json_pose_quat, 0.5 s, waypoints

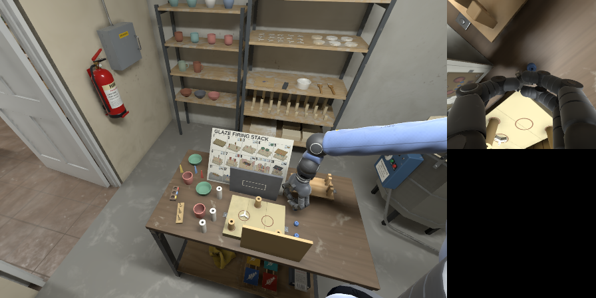R 569 -483 54, 0 3 -100, -97 -24 -1, 1, tips 0 -15 159, 15 9 160, -15 9 160. Base. Camera 136 -31 906, 71 -18 -68, -25 -97 0
{"arm": {"position": [0.569, -0.483, 0.054], "rotation": [0.013, -0.787, 0.617, 0.007], "gripper": 0.001, "thumb": [0.000, -0.015, 0.159], "index": [0.015, 0.009, 0.160], "middle": [-0.015, 0.009, 0.160]}, "base": [0.000, 0.000, 0.000]}

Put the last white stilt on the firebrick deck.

{"arm": {"position": [0.545, -0.442, 0.061], "rotation": [0.002, -0.593, 0.805, 0.008], "gripper": 0.000, "thumb": [0.000, -0.009, 0.156], "index": [0.015, 0.004, 0.157], "middle": [-0.015, 0.005, 0.158]}}
